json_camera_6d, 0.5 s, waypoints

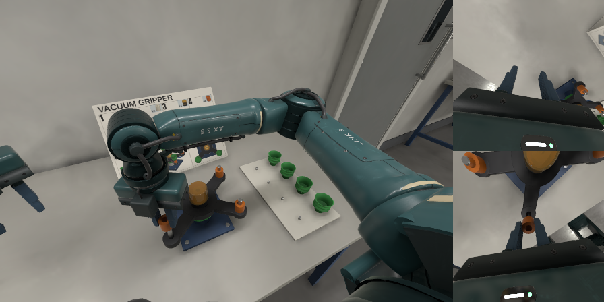R -129 145 373, 0 80 60, 99 6 -9, 24. L -383 118 326, 0 80 60, 58 -49 65, 44. Base. Camera 494, 0 -80 -60
{"right": {"position": [-0.129, 0.145, 0.373], "rotation": [0.104, -0.595, 0.797, 0.995, 0.059, -0.086], "gripper": 0.024}, "left": {"position": [-0.383, 0.118, 0.326], "rotation": [-0.815, -0.350, 0.462, 0.580, -0.490, 0.651], "gripper": 0.044}, "base": [0.000, 0.000, 0.000]}

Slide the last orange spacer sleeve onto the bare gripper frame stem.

{"right": {"position": [-0.128, 0.171, 0.393], "rotation": [0.105, -0.596, 0.796, 0.994, 0.060, -0.086], "gripper": 0.014}, "left": {"position": [-0.383, 0.118, 0.326], "rotation": [-0.815, -0.350, 0.462, 0.580, -0.489, 0.652], "gripper": 0.044}, "base": [0.000, 0.000, 0.000]}
